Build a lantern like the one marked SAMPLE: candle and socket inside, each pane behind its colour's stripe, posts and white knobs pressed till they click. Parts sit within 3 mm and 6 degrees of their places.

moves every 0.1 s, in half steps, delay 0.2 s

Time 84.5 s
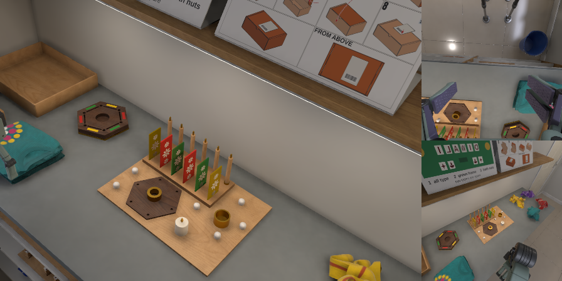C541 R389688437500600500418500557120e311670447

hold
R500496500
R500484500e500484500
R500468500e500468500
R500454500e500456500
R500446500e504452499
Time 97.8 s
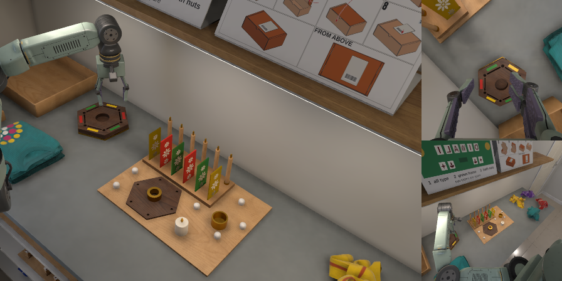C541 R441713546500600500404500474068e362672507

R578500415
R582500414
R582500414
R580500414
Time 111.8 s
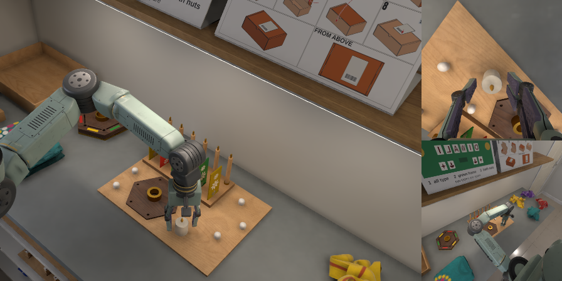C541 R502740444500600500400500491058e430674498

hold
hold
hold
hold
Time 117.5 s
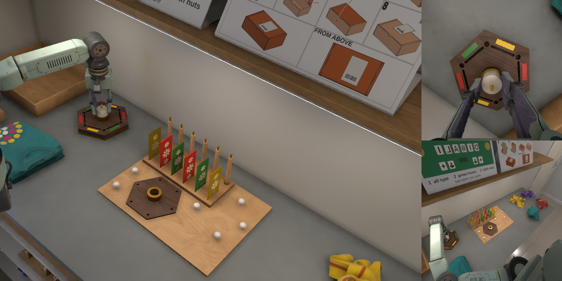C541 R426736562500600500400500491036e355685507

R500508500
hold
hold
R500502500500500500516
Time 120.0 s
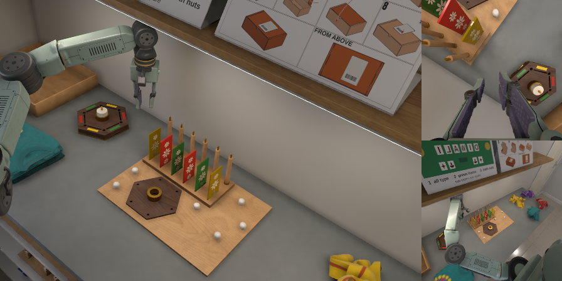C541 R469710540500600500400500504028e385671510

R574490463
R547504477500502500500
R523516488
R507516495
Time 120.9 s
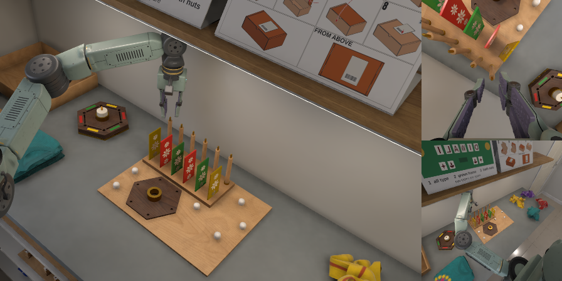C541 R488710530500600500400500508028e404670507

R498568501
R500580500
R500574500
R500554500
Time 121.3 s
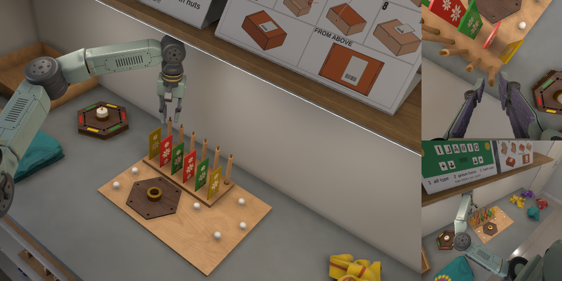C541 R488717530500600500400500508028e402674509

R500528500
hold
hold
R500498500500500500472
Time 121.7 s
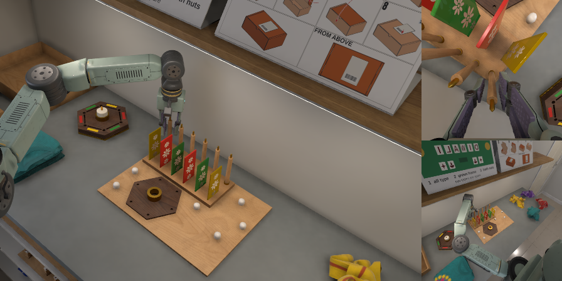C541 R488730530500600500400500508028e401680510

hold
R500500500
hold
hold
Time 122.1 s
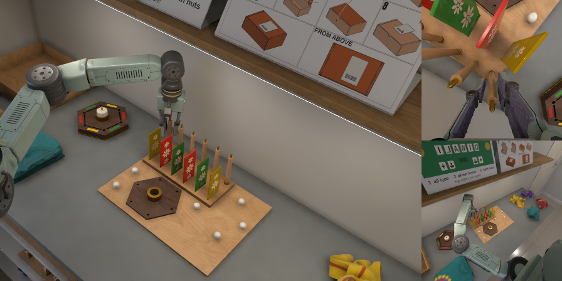C541 R488729530500600500400500508021e401680510

hold
hold
hold
R500498500
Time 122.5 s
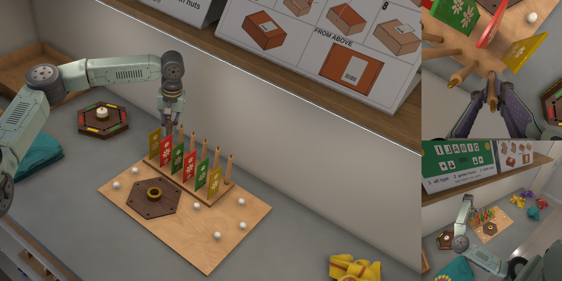C541 R488729530500600500400500508011e401680510

R500484500
R498466501
R491446503500498500500
R478434510
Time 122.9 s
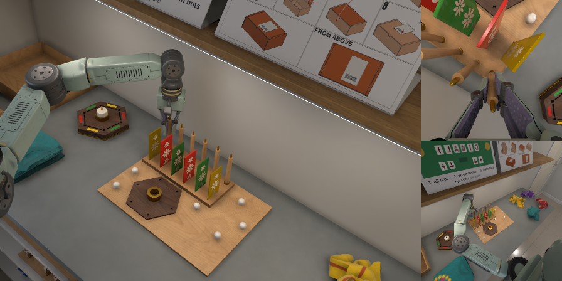C541 R488727530500600500400500508011e401679510

R453440523500496500500
R429456534500496500500
R411472542500496500500
R405486544500494500500
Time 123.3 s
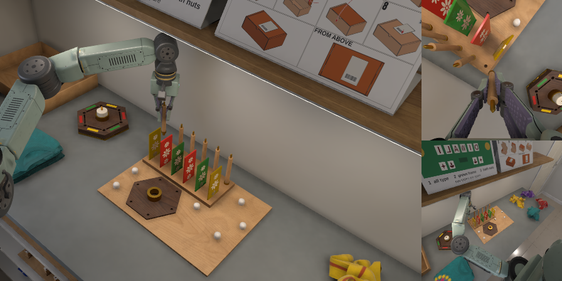C541 R481715534500600500400500506011e397673509

R400492546500494500500
R400494546498494501500
R400494546498494501500
R398496549501494502500
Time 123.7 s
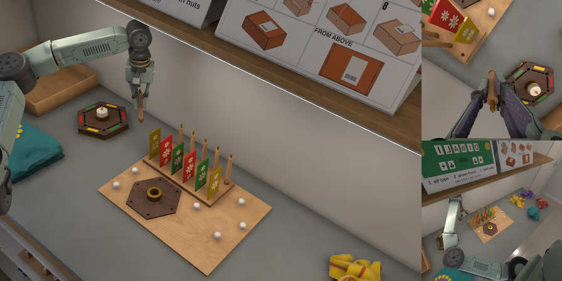C541 R460712543501600500400501502011e380672510

R398496549501494502500
R400494546501492502500
R402494546500492500500
R398498549500494500500
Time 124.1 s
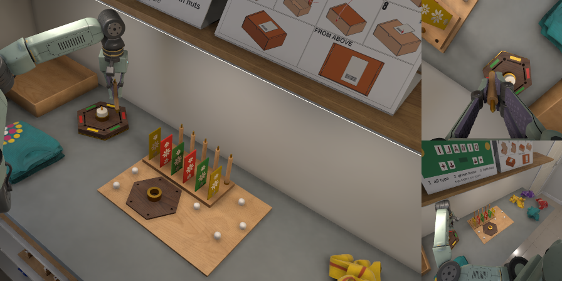C541 R439711553500600500400500498011e365672508

R403510545500496500500e450486479
R409522543501496502500e457488481
R429538534501496502500e464508487
R449556524500496500500
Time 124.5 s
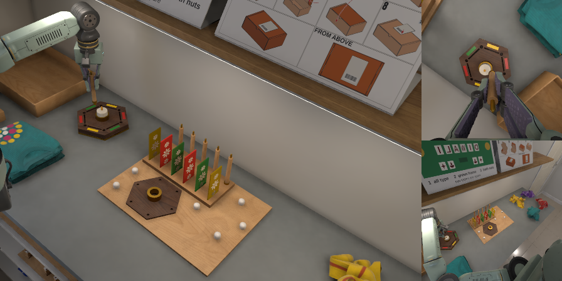C541 R418712562500600500400500494011e354672504

R474558511
R491544503500498500500
R498522501
R500508500
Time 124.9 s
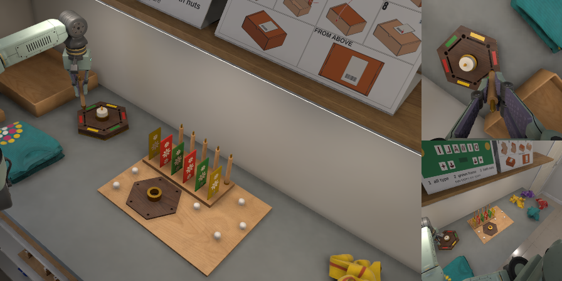C541 R408722567501600500400501491011e347676502

hold
hold
R500502500
R500506500
R498510501
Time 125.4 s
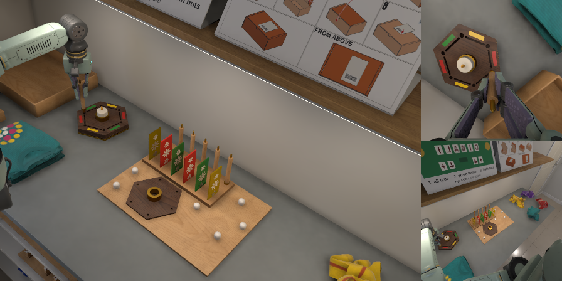C541 R408724567500600500400500491011e347677502

R500512500
R500514500
R500516500
R500516500
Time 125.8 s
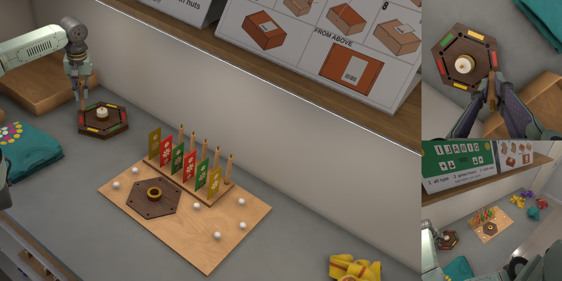C541 R408727567500600500400500491011e346678502

R500516500
R500518500
R500522500
hold
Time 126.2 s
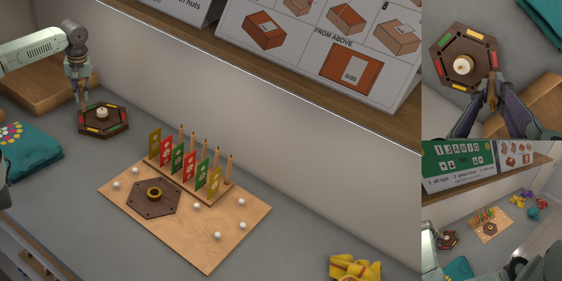C541 R408728567500600500400500491011e346679503

hold
R498510501
R498502501500500500515
R498500501
hold
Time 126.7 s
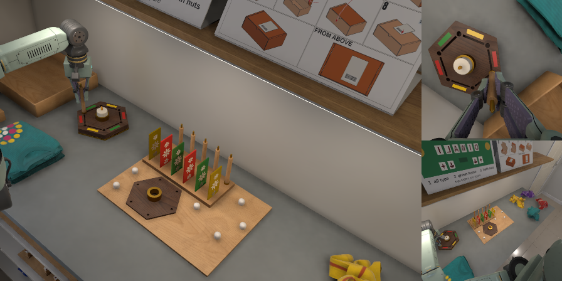C541 R408728567500600500400500491011e346679503

hold
hold
hold
R500496500
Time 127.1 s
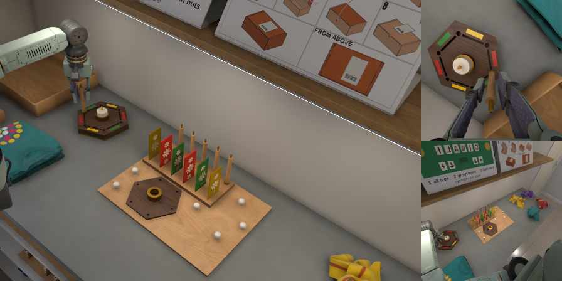C541 R408728567500600500400500491026e346679502

R500480500
R500460500
R500430500
R502406499
R509404495
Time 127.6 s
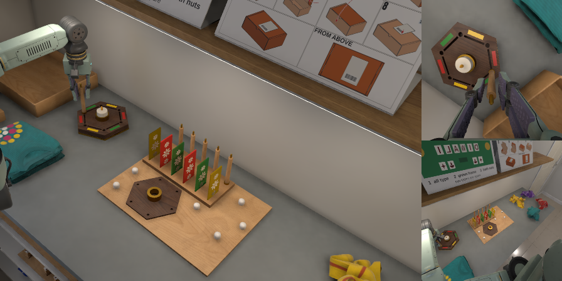C541 R408724567500600500400500491026e346677502

R520422491498502501503
R545450478
R571474466500504500500
R590494453501504502500
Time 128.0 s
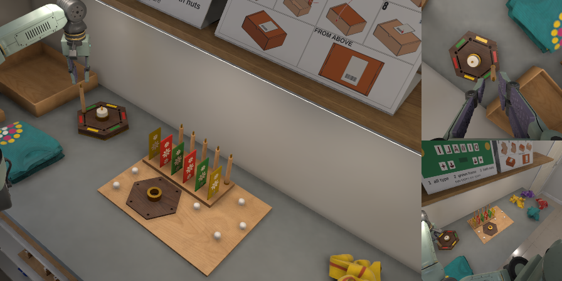C541 R410706566501600500400501491027e351668502

R599502450500506500500
R605506448500506500500
R605508448500506500500
R606508445500506500500
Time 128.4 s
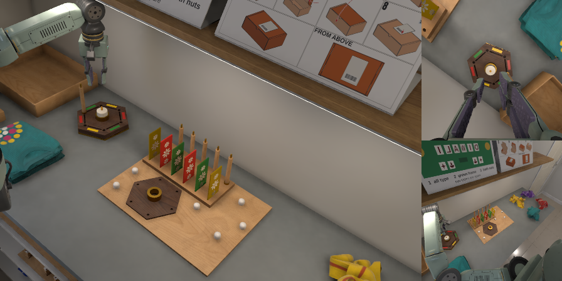C541 R428703557500600500400500495029e359666504

R605508448499506498500
R605506448499506498500
R605506448500506500500
R603506449500508500500
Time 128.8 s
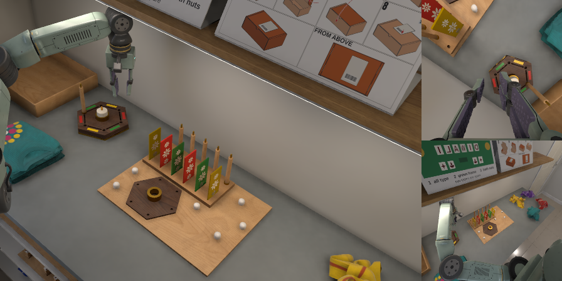C541 R450705546500600500400500499029e372665507

R606508445499508498500
R605508448499506498500
R601508449
R597506451502504499500
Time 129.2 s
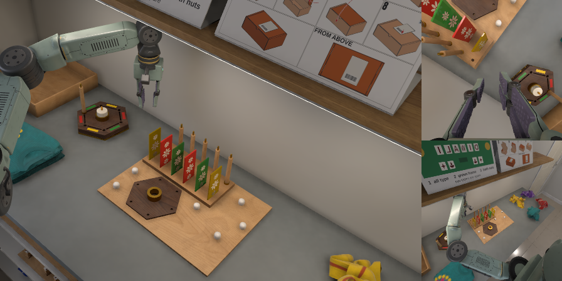C541 R473706535500600500400500504029e389665508

R588506456502504499500
R563510469499504498500
R536516483499502498500
R513512493
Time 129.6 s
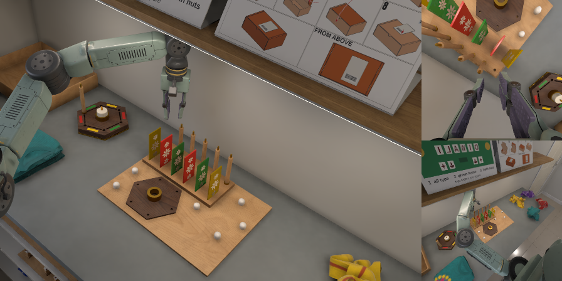C541 R493707525499600500400499507029e407666505

hold
hold
hold
R498520501
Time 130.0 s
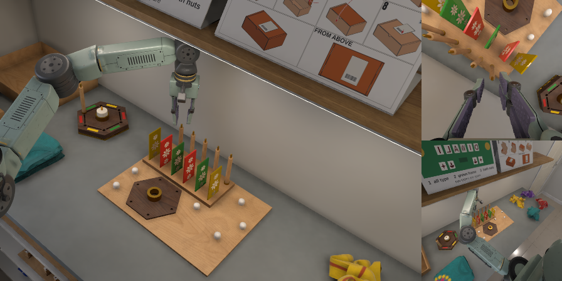C541 R498710522500600500400500508029e411667504

R499542498
R500568500
R500580500
R498572501
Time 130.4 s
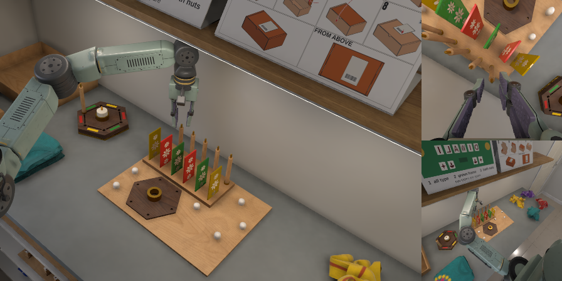C541 R497714522500600500400500508029e410669505

R500552500
R499528498
R500508500
hold
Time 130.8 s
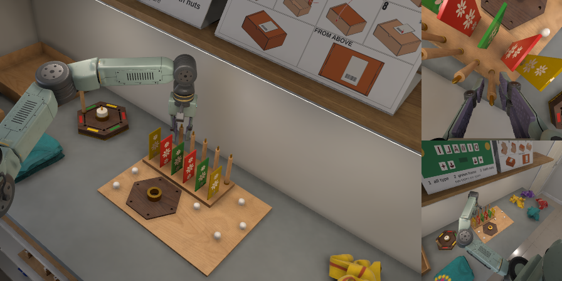C541 R497728522500600500400500508029e409676508

R500500500500500500471
hold
hold
hold
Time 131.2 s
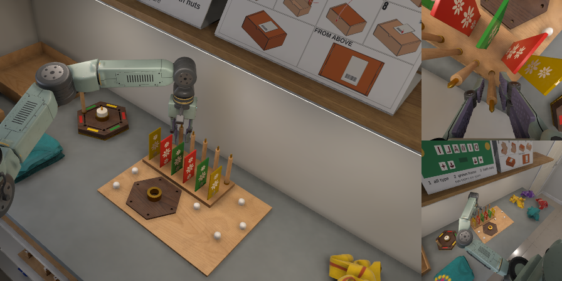C541 R497729522500600500400500508027e409676508

hold
hold
hold
hold
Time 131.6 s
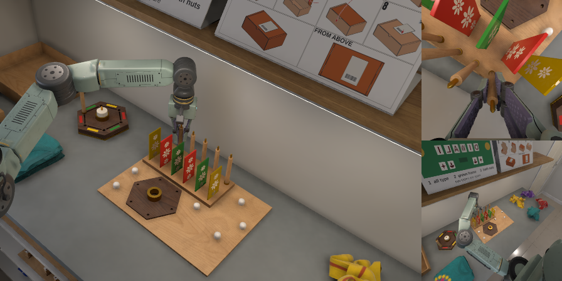C541 R497729522500600500400500508012e409676508

R500498500
R500482500
R499464503
R490446508500498500500
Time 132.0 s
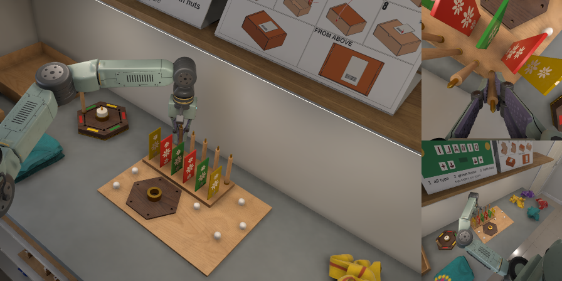C541 R497729522500600500400500508011e409676508

R476434517500496500500
R453442536500492500500
R431460552500492500500
R416480564500490500500
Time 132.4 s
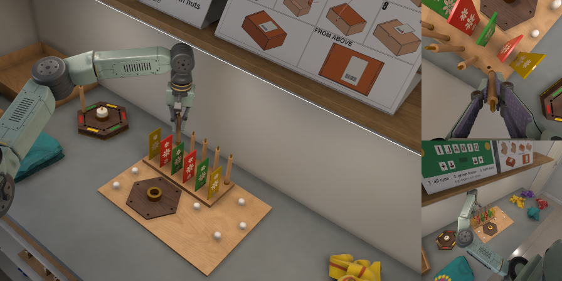C541 R494717525500600500400500506011e407671507

R410492568501490502500e430490506
R406498571499488503500
R406500571498488501500
R406500571500488500500
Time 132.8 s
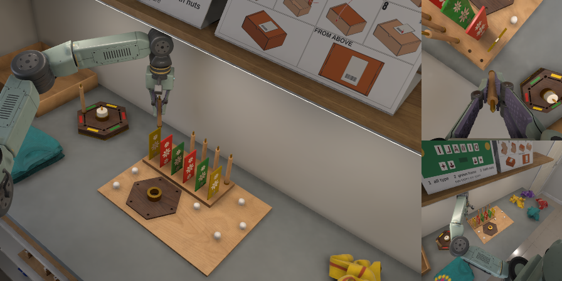C541 R476713538500600500400500499011e394669508

R405500572501486502500
R408500569501486502500
R408502571500488500500
R406500571500488500500
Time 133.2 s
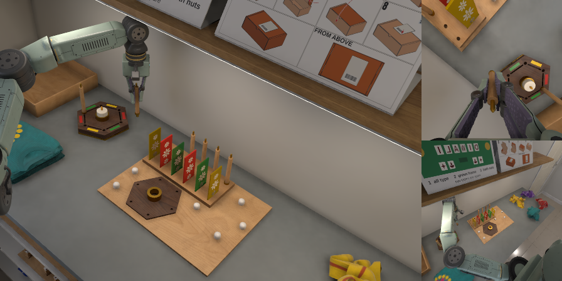C541 R456713553500600499401500489011e381669509

R408500571500488500500
R408502571503488501500
R410510568503490501500
R425526556501492502500
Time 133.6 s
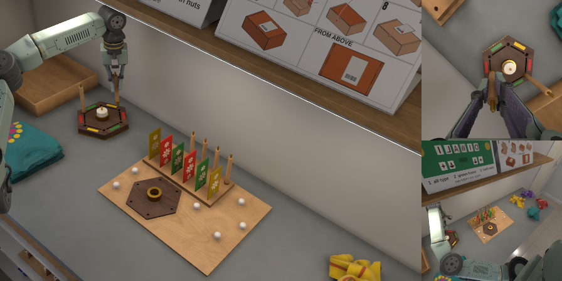C541 R437713568501600499402500480011e372670508

R444542541500494500500
R470548523503496501500
R489542510503496501500
R499526503500498500500
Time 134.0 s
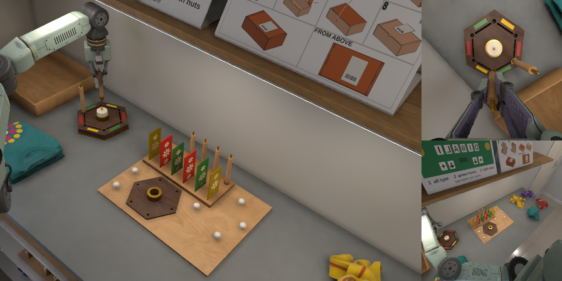C541 R422720579500600499403500475011e368674509

hold
hold
hold
R499502498
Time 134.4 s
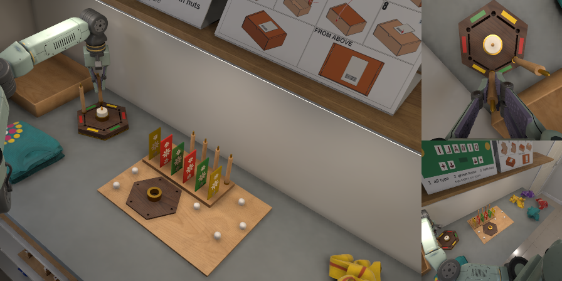C541 R421724579500600500404500474011e367677509

R499504498
R500508500
R500510500
R500514500
R500516500
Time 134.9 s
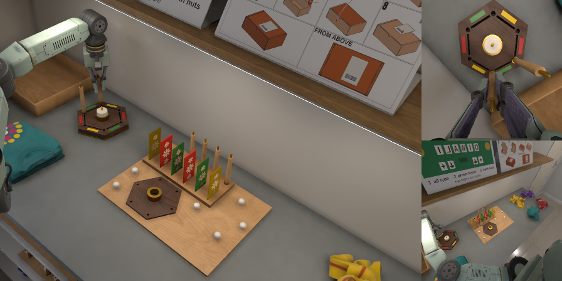C541 R421725579500600500404500474011e366677509

R500518500
R500516500
R500516500
R500520500
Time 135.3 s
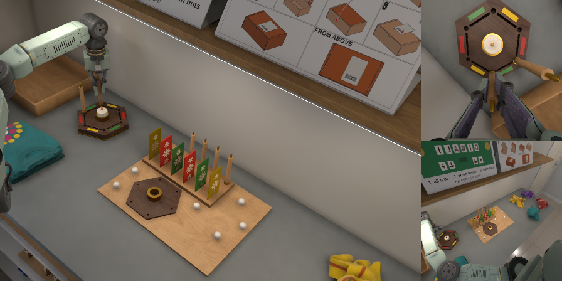C541 R421728579500600500404500474011e366678509

hold
hold
R500510500
R500502500498500501515
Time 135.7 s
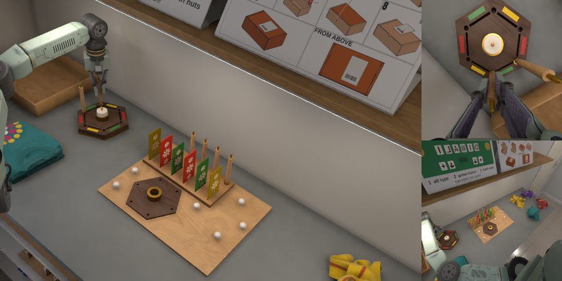C541 R421728579500600501404501474011e365679509

R500500500
hold
hold
R500496500
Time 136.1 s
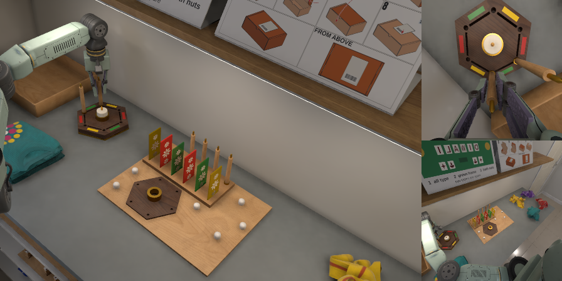C541 R421729579500600500404500474021e365679509

R500482500
R500460500
R500430500
R500410500
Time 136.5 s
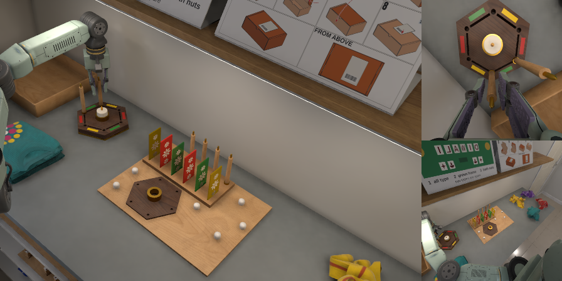C541 R421726579500600500404500474026e366678509

R505408496500502500500
R515424488500502500503
R535450473500504500500
R557470458500506500500
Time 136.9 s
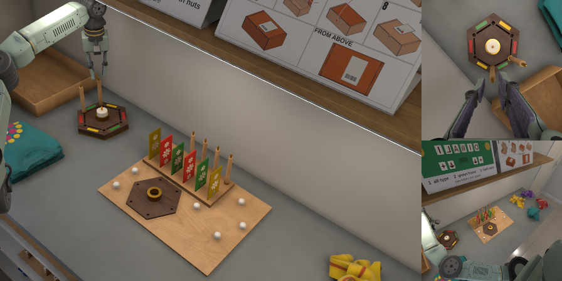C541 R422708579501600500403500474026e370670508

R575488444501508502500
R585502436501510502500
R590508432500510500500
R590506432497510499500
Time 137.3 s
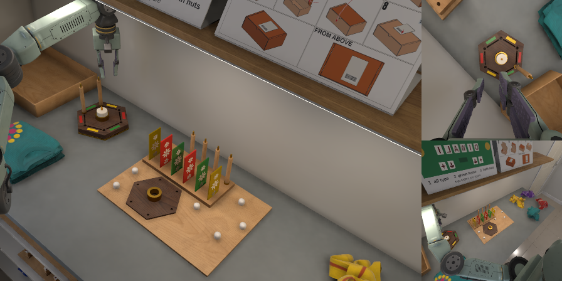C541 R435703569500600501402500479029e373666507

R590506430497512499500
R590506432500512500500
R590506432500512500500
R589506433499512498500
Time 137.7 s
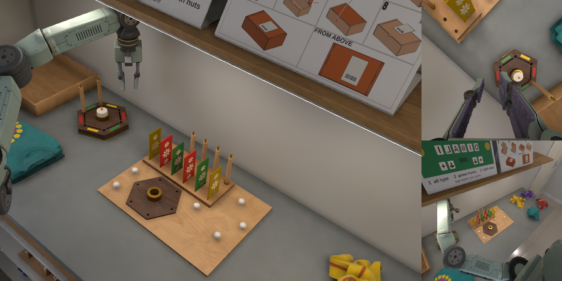C541 R454704554500600500401500487029e379665507

R590508430499512498500
R592508429500512500500
R590506432500510500500
R592506431499510498500
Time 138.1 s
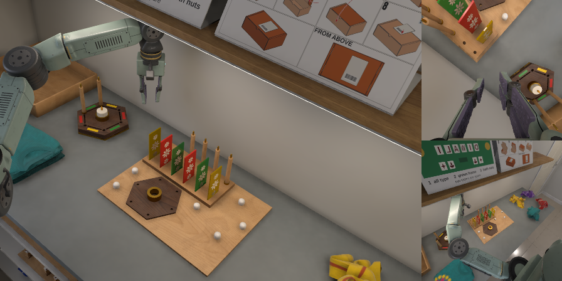C541 R473705540500600500400500496029e390665507

R590506432499510498500
R590506430500510500500e576496480
R585506434500510500500
R574506444499508498500
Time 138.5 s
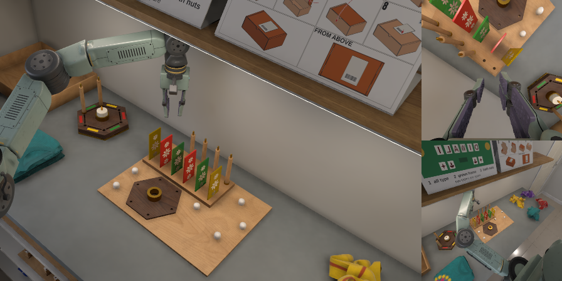C541 R493707525500600500400500503029e405666505

R552512460
R529516479500502500500
hold
R504504499
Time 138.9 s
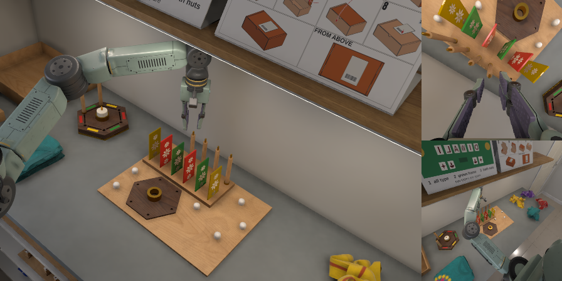C541 R506709515500600500400500508029e419666501

hold
R500500500
R500502500
R497518499
R497540499
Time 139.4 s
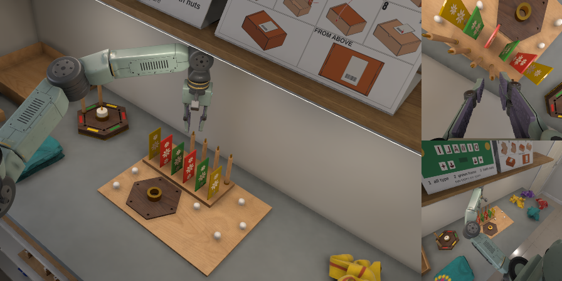C541 R507710515500600500400500508029e420667500

R500566500
R500578500
R499574498
R500554500
